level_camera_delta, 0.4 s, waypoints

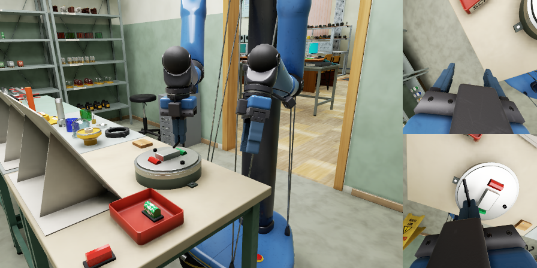R -67 268 775, 0 100 0, -98 0 22, 5. L 113 250 643, -19 92 -33, -5 33 94, 70. Base. Camera 399, -1 31 95, 100 2 0

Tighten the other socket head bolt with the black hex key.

R531503464500411500495 B500500500
